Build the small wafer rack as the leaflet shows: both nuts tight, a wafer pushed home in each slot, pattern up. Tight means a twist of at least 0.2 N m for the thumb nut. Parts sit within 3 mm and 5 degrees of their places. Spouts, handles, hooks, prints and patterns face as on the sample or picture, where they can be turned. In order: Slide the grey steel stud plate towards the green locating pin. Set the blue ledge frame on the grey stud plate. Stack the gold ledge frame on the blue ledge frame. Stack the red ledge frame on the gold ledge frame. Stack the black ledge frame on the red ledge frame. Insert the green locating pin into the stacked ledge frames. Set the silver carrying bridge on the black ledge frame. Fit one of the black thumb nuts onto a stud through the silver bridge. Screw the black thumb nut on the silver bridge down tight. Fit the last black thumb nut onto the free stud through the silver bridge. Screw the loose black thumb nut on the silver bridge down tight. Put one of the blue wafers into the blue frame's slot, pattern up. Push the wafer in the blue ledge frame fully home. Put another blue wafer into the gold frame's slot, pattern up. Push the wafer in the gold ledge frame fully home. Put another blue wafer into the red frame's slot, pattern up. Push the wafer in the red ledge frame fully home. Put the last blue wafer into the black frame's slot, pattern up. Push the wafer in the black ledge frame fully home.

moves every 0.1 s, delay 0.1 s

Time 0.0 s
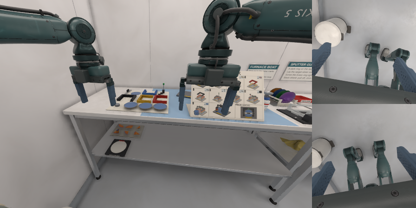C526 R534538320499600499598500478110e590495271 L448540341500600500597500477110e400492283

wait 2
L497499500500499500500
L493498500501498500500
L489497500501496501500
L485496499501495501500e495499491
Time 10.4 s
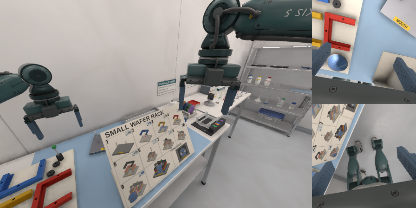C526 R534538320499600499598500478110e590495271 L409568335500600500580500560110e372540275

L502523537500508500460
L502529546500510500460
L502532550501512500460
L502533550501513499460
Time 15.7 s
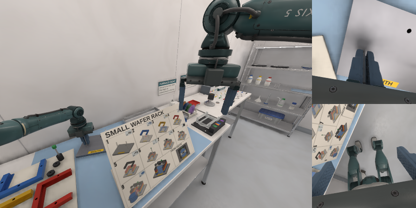C526 R534538320500600499598500478110e590495271 L396621370500600500595500531006e386548298

L502497500501500500532
hold
hold
hold
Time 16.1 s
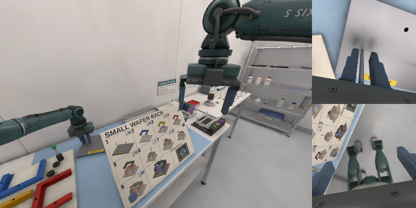C526 R534538320499600499598500478110e590495271 L397620370500600501595499531024e385548297

hold
hold
L500492500
L500479500
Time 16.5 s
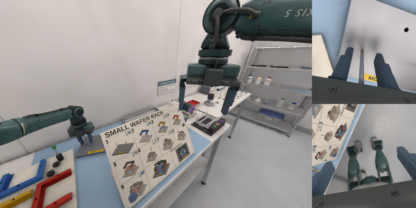C526 R534538320499600499598500478110e590495271 L397620370500600501595499531038e385548297

L500463500
L500448500e498483496
L497442496499496500500
L492443489499490500500
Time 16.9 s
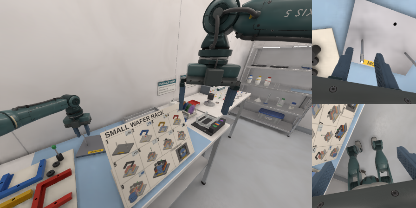C526 R534538320499600499598500478110e590495271 L396599369500600501594499533038e383541295

L483460477500478500500
L473485462500463500500
L466505453499454500500
L464512450499451500500
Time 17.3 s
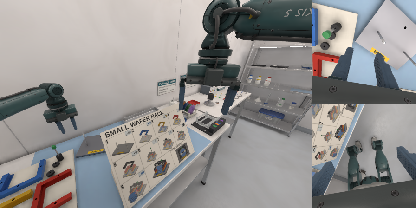C526 R534538320499600499598500478110e590495271 L388589358500600501574499567038e377541286

L465514450500450500500
L465514449500450499500
L465514450500450499500e491512449
L465514451500451500500e495513451
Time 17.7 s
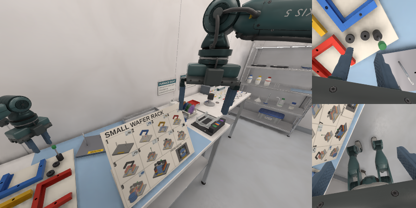C526 R534538320499600499598500478110e590495271 L370595333500600501499499600038e368546258

L468515455499455500500e499513456
L473518462499462500500e501509464
L481523473500473500500
L489527484500484500500
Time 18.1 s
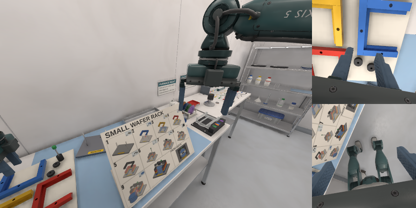C526 R534538320499600499598500478110e590495271 L358604317500600501446499584038e367551242

L495529493500492500500
L498529497
L499521499
L500509500
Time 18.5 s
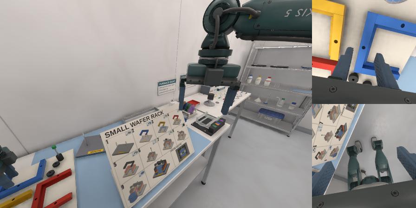C526 R534538320499600499598500478110e590495271 L357615314500600501440499580038e368551240

L501502501
hold
L500500500
L500505500
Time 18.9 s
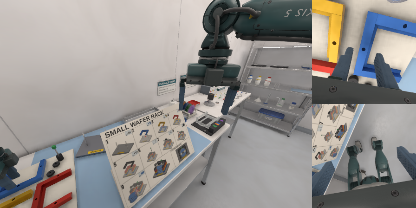C526 R534538320499600499598500478110e590495271 L357616315500600501440499580038e367551241

L501515500
L501522501
L501521501e500504504
L500514500e500503503
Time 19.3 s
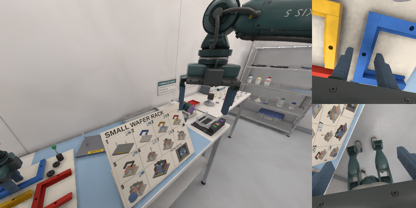C526 R534538320499600499598500478110e590495271 L357623315500600501440499580038e367550242

L500506500e500501501
hold
hold
hold
L500500500500501500462
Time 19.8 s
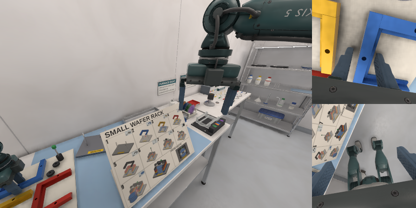C526 R534538320499600499598500478110e590495271 L357625315500600501440499580038e367551242

hold
hold
hold
hold
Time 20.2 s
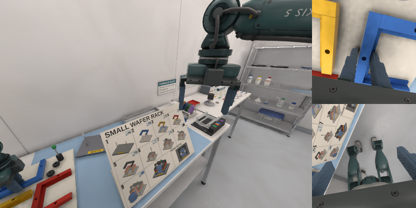C526 R534538320499600499598500478110e590495271 L357625315500600501441499581018e367551242

hold
L500492500
L500479500
L500463500
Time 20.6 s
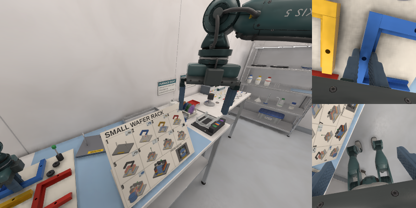C526 R534538320500600499598500478110e590495271 L357624315500600501441499580017e367551242

L500448500
L503441504500505500500e500501501
L507443510500513500500
L512456520500526500500
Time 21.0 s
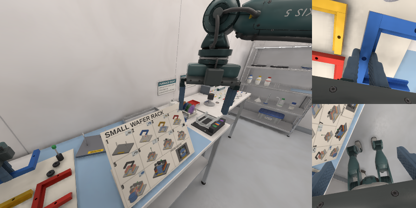C526 R534538320500600499598500478110e590495271 L358601316500600501445499584017e367551242

L518475529500539500500
L523490534500546500500
L524498535500548501500
L523500535501549501500
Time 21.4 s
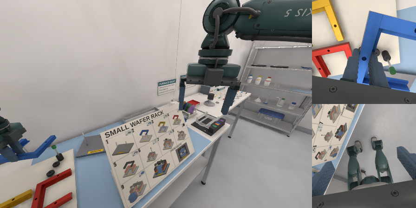C526 R534538320500600499598500478110e590495271 L366592328500600500501500600017e367547256

L524500535501549500500
L524500535500548499500
L523500535500549500500
L523500535501549500500
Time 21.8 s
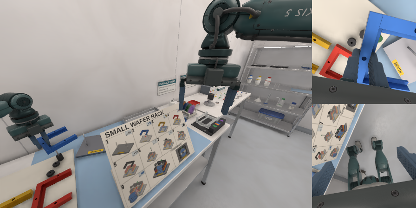C526 R534538320500600499598500478110e590495271 L376592341500600500561500579017e370544267

L524500535501548500500
L524500535501548500500e516493534
L523500535500549500500e518492534
L523500535500549499500e520494533
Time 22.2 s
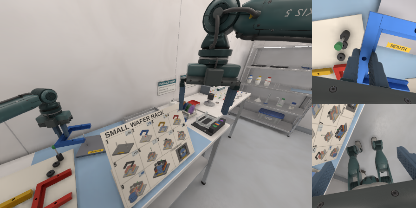C526 R534538320500600499598500478110e590495271 L387593358500600500600500509017e378542286

L523500534500549499500e522496532
L524500534501549500500e524496532
L524500535501549500500e528497533
L523500534500548500500e532498534
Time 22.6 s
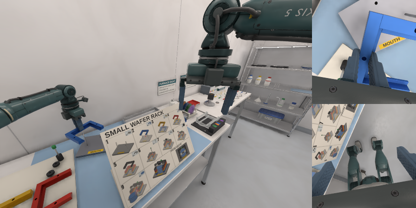C526 R534538320500600499598500478110e590495271 L396594372500600500585500447017e385540297

L522500532500546499500e534499532
L518503526500537499500
L512508517501524500500
L506509509501513500500
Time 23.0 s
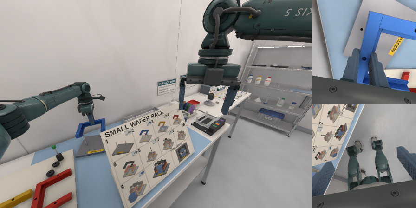C526 R534538320500600499598500478110e590494271 L406595386501600500531500405017e401540312

L501505503500505500500
L500500500
hold
hold
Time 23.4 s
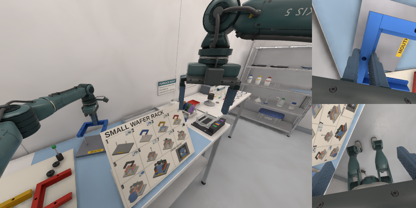C526 R534538320500600499598500478110e590494271 L407597388500600500524500403017e402541313

hold
hold
L500498499
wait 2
L500499499
hold
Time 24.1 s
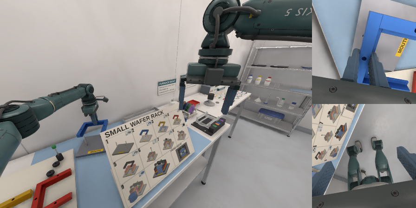C526 R534538320500600499598500478110e590494271 L407597387500600500524500403017e402541312

hold
L500501500
L500504500500501500500
L500505499
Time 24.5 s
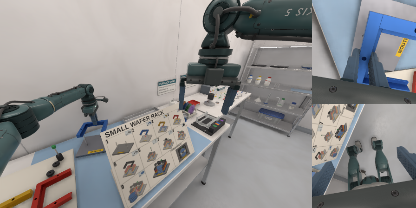C526 R534538320499600499598500478110e590494271 L407597387500600500524500403017e402541312

L500505499
L500504500
L501505500
L501505500
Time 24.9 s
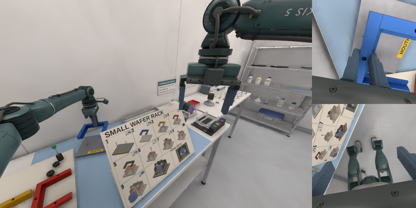C526 R534538320499600499598500478110e590494271 L407600387500600501523500403017e402543312

L500505499
L500504499
L500504500
L501505500
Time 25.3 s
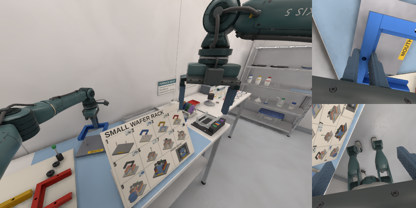C526 R534538320500600499598500478110e590494271 L407602387500600501523501403017e402543312

L501505500
L500504500
L500504500
hold
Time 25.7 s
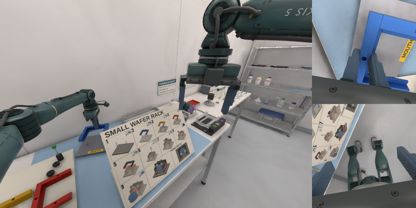C526 R534538320499600499598500478110e590494271 L407605387501600500523500403017e402545313

L500502500
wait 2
L500501500
L500500500500500502500
L500498500500500504500
L500497500500500504500
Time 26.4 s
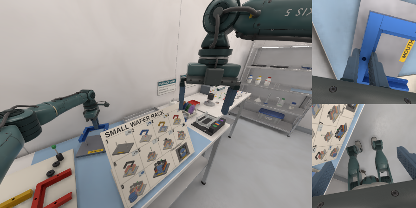C526 R534538320500600499598500478110e590494271 L407605387500600500523500403017e402545313

L500497500500500503500
hold
hold
L500501500
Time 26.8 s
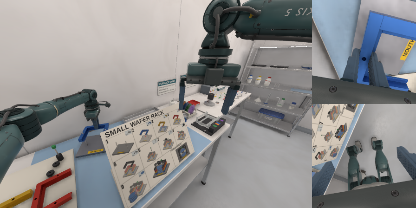C526 R534538320499600499598500478110e590494271 L407604387495600500523501403017e402544313

L500502500
L500503500
L500503500
hold
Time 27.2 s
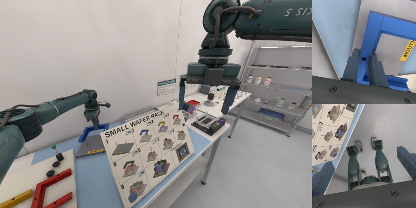C526 R534538320500600499598500478110e590494271 L407605387495600500523501403017e403545313

hold
hold
L500508499499500500500
L500517499499500501500
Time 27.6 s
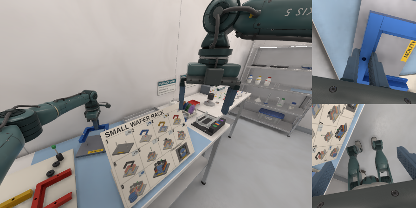C526 R534538320500600499598500478110e590494271 L407606388495600500523502403017e403545313

L500522500499500502500
L500524500499500502500
L500523499499500502500
L500522499
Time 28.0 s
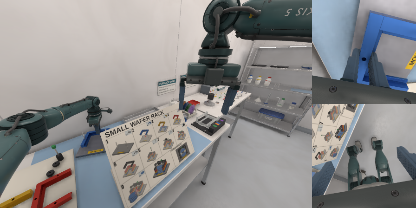C526 R534538320500600499598500478110e590494271 L407617387492600499523501403017e405550314

L500518499e505504503
L500512499e504503503
L500505499
hold
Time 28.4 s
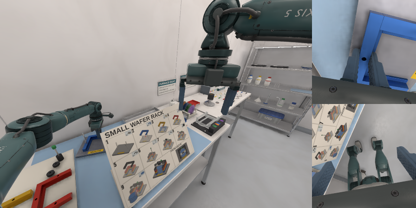C526 R534538320499600499598500478110e590495271 L407624387492600499523501403017e407553315

hold
hold
L500499500
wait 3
L500500500500500500521
hold
hold
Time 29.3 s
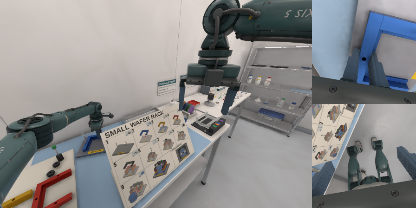C526 R534538320499600499598500478110e590495271 L407624387492600499523501403024e407553315

hold
hold
hold
L500495500
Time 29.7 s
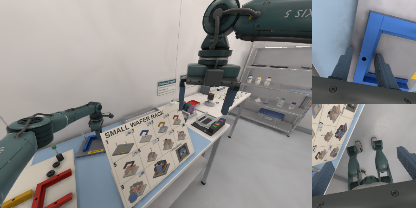C526 R534538320499600499598500478110e590495271 L407624387492600499523500403038e407553315

L500482499
L500474493500497500500
L500477477501491500500
L501484463501487500500
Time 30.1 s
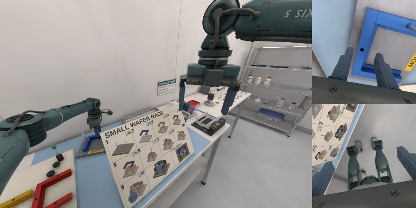C526 R534538320499600499598500478110e590495271 L407616385492600499526501404038e404549313

L500490452501482500500
L501496443502478499500
L501500437502476499500e460495452
L501501435501476499500
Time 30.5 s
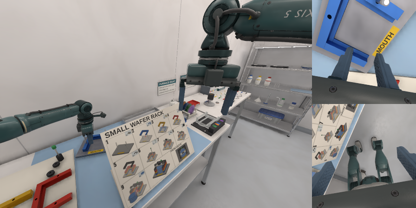C526 R534538320499600499598500478110e590495271 L407612363492600500552504415038e385546297

L500500436501476499500
L498500436501475499500
L494500436501473498500
L489501437501471498500
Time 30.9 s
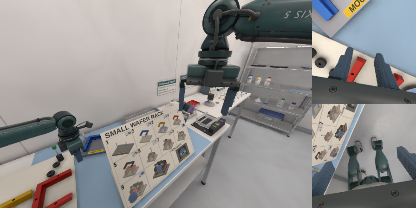C526 R534538320499600499598500478110e590495271 L406612332494600500583505444038e370545269

L483501439501470499500e490501435
Re499501499 L476500442501469499500e495503431
L468500445501467498500e503503427
L461500451501466498500e509500431
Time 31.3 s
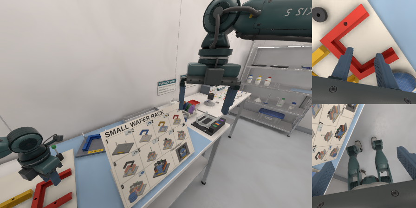C526 R534538320499600499598500478110e590494271 L395612307496600501599504487038e367546239

L456500456500466498500e514501439
L451500461500467498500
L449500465500468499500
L450500467500468499500
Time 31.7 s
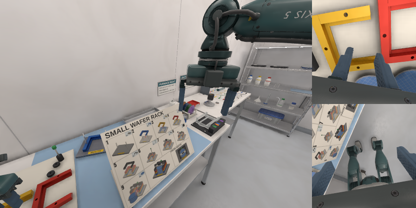C526 R534539320499600499598500478110e590495271 L374612290499600501593501537038e374546216

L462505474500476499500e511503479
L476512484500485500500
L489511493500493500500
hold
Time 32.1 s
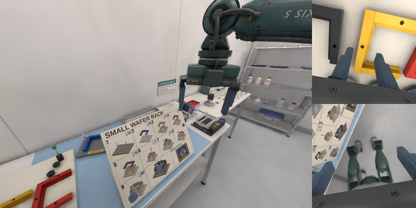C526 R534538320499600499598500478110e590495271 L363615282500600501580499560038e377547209

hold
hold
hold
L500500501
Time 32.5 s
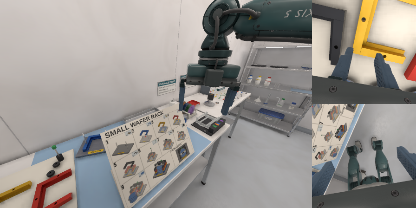C526 R534538320499600499598500478110e590494271 L363615282500600501580500560038e377547209

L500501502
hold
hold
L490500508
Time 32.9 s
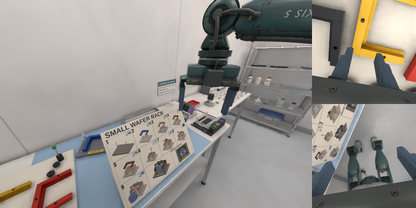C526 R534538320499600499598500478110e590494271 L363616283500600501580500559038e377547210

L480500516500501500500
L476500520
L478500518500501500500
L486500510e495503512
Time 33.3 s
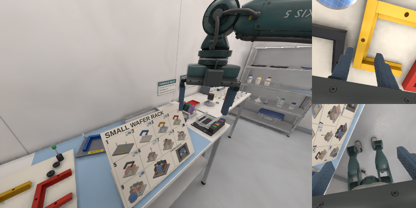C526 R534538320500600499598500478110e590494271 L354616290500600500581500558038e373547219

L495500503e499504503
hold
hold
hold
hold
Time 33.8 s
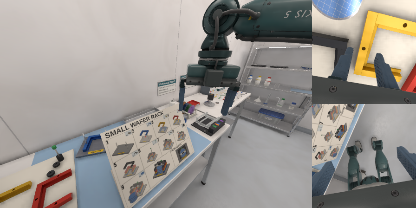C526 R534538320499600499598500478110e590495271 L352616291500600501581500558038e372548219

L500511500
L500521500500501501500
L499523501
L499518500
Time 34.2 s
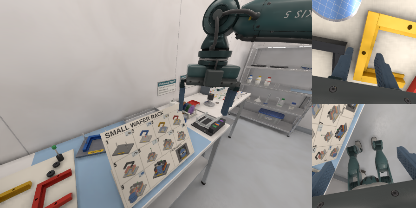C526 R534538320499600499598500478110e590495271 L352622291499600500582500558038e372548220

L500510500
hold
hold
hold
L500500500500500500462
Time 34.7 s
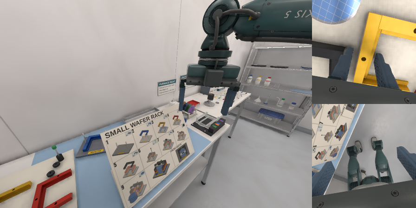C526 R534538320499600499598500478110e590495271 L352626291499600501582500558038e372549221

hold
hold
hold
hold
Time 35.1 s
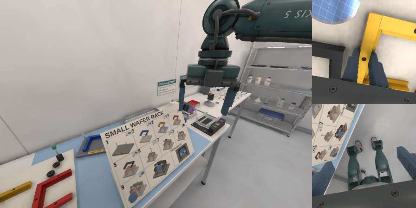C526 R534538320499600499598500478110e590495271 L352626291499600501582500558017e372549221

hold
L501493501500501500500
L503481503500502500500
L514475513500509500500e499499502
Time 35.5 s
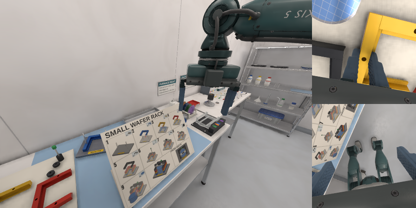C526 R534538320500600499598500478110e590495271 L352624291499600500582500557017e372549221

L529476528500521499500
L539480540500529499500
L542482544500531500500
L542482545501532500500e492501542
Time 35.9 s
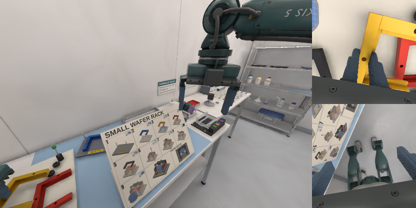C526 R534538320500600499598500478110e590494271 L365614304500600500596500527017e370547228

L541482546501532499500
L538482547500531500500
L536483550500531500500
L533483552500531499500
